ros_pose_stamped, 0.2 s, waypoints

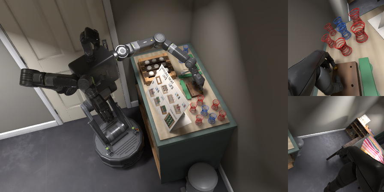R 399 -174 463, 0 0 -100, 100 0 0, 96, tips 15 -12 123, 21 106 124, 4 106 125, -13 107 122, -28 104 102. L 459 591 77, 0 -1 -100, -100 4 0, 15, tips 17 -26 106, 17 -69 108, 6 -43 74, -10 -41 66, -21 -39 59. Base. Camera 1188 -463 1607, -50 36 -79, 66 75 -8
right_pose: {position: {x: 0.3988, y: -0.1745, z: 0.4627}, orientation: {x: -0.707, y: -0.707, z: 0.000, w: 0.001}}
right_gripper: {position: 0.0960}
right_thumb: {thumb_x: 0.0149, thumb_y: -0.0120, thumb_z: 0.1231}
right_index: {index_x: 0.0211, index_y: 0.1056, index_z: 0.1242}
right_middle: {middle_x: 0.0039, middle_y: 0.1063, middle_z: 0.1253}
right_ring: {ring_x: -0.0125, ring_y: 0.1067, ring_z: 0.1216}
right_little: {little_x: -0.0282, little_y: 0.1043, little_z: 0.1022}
left_pose: {position: {x: 0.4588, y: 0.5912, z: 0.0773}, orientation: {x: 0.693, y: -0.721, z: 0.004, w: 0.005}}
left_gripper: {position: 0.0154}
left_thumb: {thumb_x: 0.0168, thumb_y: -0.0255, thumb_z: 0.1062}
left_index: {index_x: 0.0171, index_y: -0.0685, index_z: 0.1075}
left_middle: {middle_x: 0.0065, middle_y: -0.0433, middle_z: 0.0738}
left_ring: {ring_x: -0.0096, ring_y: -0.0405, ring_z: 0.0663}
left_little: {little_x: -0.0214, little_y: -0.0390, little_z: 0.0593}
base: {forward: 0.0000, left: 0.0000, turn_left: 0.000}

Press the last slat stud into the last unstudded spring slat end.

right_pose: {position: {x: 0.3994, y: -0.1747, z: 0.4625}, orientation: {x: -0.707, y: -0.707, z: 0.000, w: 0.001}}
left_pose: {position: {x: 0.4889, y: 0.6019, z: 0.0678}, orientation: {x: 0.718, y: -0.696, z: -0.001, w: 0.003}}
left_gripper: {position: 0.0156}
left_thumb: {thumb_x: 0.0167, thumb_y: -0.0255, thumb_z: 0.1063}
left_index: {index_x: 0.0170, index_y: -0.0686, index_z: 0.1076}
left_middle: {middle_x: 0.0065, middle_y: -0.0433, middle_z: 0.0739}
left_ring: {ring_x: -0.0096, ring_y: -0.0406, ring_z: 0.0664}
left_little: {little_x: -0.0211, little_y: -0.0391, little_z: 0.0586}
